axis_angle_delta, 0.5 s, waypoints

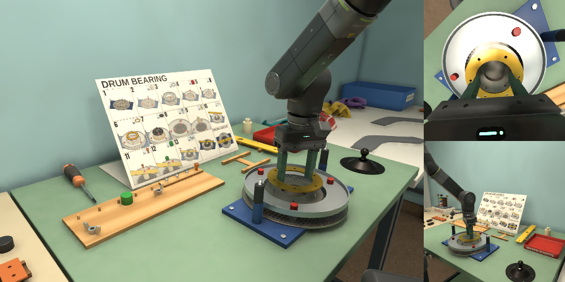R 294 -331 921, 0 0 -100, 86 51 0, 63. Base. Camera 320 348 1239, 24 -91 -34, -96 -27 2

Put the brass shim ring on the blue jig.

position: -0.2 0.4 -1.3; rotation: 0.75 0.53 -0.39 0.3; gripper: 6.6
base: 0.0 0.0 0.0
